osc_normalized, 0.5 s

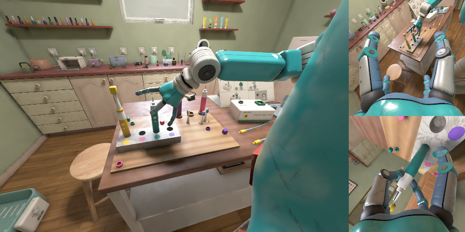R 423 -292 144, 63 30 -72, -43 90 0, 18, tips 0 -15 123, 76 0 122, 0 16 123, -78 0 121. L 398 173 420, 14 -91 -40, -86 -31 40, 126, tips 0 73 123, 73 0 123, 0 -73 123, -73 0 123. Base. Head -49 33. Camera 134 -67 350, 55 -63 -55, -75 -66 0

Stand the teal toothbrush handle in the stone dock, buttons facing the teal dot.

[-0.004, -0.004, -0.077, 0.000, 0.000, 0.000, 0.95, 0.000, 0.000, 0.000, 0.000, 0.000, 0.000, 0.000, 0.000, 0.000, 0.000, 0.000, 0.000, 0.000, 0.000, 0.000, 0.000, 0.000, 0.000, -1.00, 0.000, 0.000, 0.000, 0.000, 0.000, 0.000, 0.000, 0.000, 0.000, 0.000, 0.000, 0.000, 0.000, 0.000, 0.000, 0.000, 0.000]
